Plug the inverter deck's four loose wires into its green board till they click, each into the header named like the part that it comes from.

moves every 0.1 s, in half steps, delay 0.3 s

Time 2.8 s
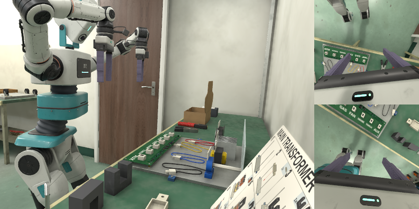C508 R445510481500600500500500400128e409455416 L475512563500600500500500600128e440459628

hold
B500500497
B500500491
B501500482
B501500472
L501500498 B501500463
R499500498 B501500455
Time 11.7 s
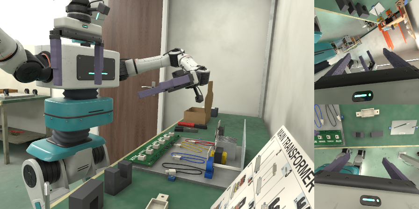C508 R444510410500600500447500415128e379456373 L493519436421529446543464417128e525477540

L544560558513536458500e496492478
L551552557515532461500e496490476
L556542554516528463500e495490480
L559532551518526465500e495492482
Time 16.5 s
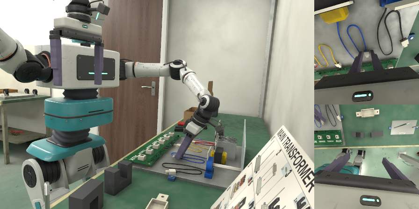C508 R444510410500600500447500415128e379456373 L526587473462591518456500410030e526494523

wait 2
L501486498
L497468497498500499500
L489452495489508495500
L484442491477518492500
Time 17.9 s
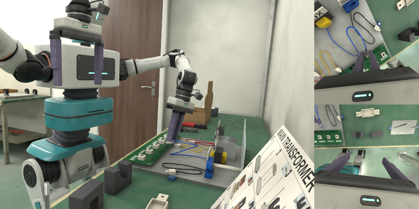C508 R444510410500600500447500415128e379456373 L515567467481596481425474440020e524479554

L448492486449538482500
L449498488449538482500
L453504489449538482500
L455508492451538483500
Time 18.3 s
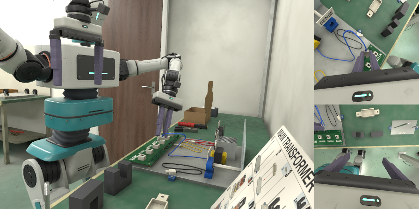C508 R444510410500600500447500415128e379456373 L502562463485583447406470481020e520486571

L464510494459534485500
L476512498464528486500
L482514499468524487500e480554528
L484516500470522488500e479562523
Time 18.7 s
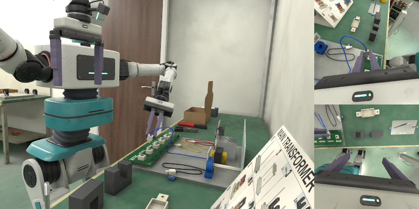C508 R444510410500600500447500415128e379456373 L493564462477565427403481513020e516496582

L485520500474520489500e481558516
L490522499483512493500
L494522500491506495500
hold
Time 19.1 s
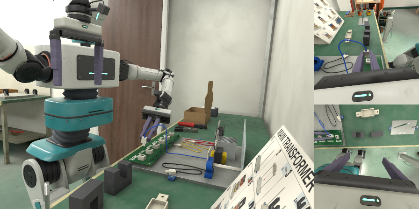C508 R444510410500600500447500415128e379456373 L489567461468547418406497535020e512508587

L498504499
hold
hold
hold
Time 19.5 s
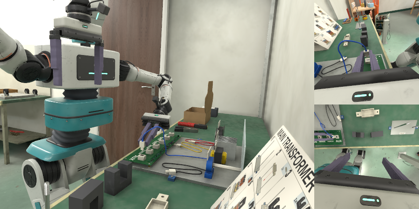C508 R444510410500600500447500415128e379456373 L488570461467544417407500537020e511512587

L498506501
L498510501
L500512500
L500512500
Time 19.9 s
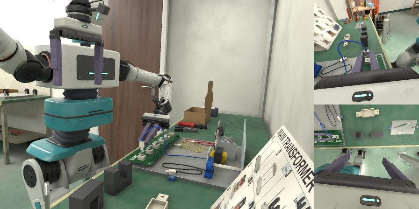C508 R444510410500600500447500415128e379456373 L488571461467545417407500537020e511512587

L500510500500502500500
L500510500
L500512500
L500512500
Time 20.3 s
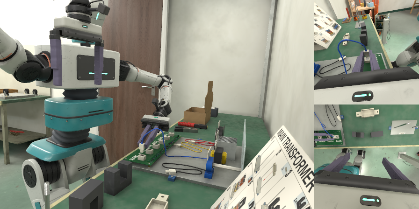C508 R444510410500600500447500415128e379456373 L488573461466545417407500538020e511514586

L500512500
L502512501
L502510501
L498512499
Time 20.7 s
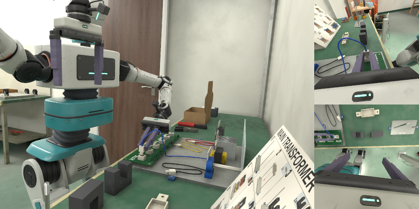C508 R444510410500600500447500415128e379456373 L488576461466544417407500538020e511515586

L498514499
L499516502502500499500
L499518502504500499500
L499522502
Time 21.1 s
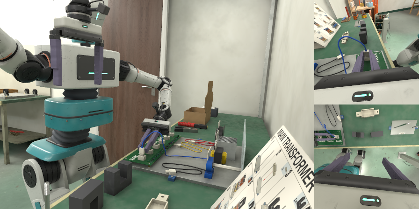C508 R444510410500600500447500415128e379456373 L488577461466544417407500538020e510516586

L499526502506500500500
L501530502
L501530504
L501528504507500498500
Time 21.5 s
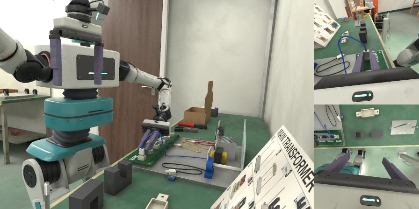C508 R443510410500600500447500415128e379456373 L488578461466544417407500538020e510517586

hold
hold
L501516502504500499500
L501508502502498501500
L499502502500500500500
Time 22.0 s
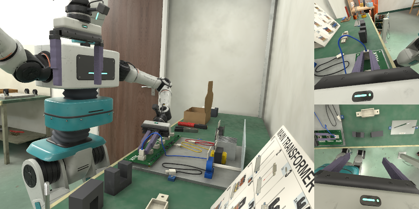C508 R443510410500600500447500415128e379456373 L488579461466544417408500538020e510518586

L500496500499500502500
hold
hold
L500500500500500500500
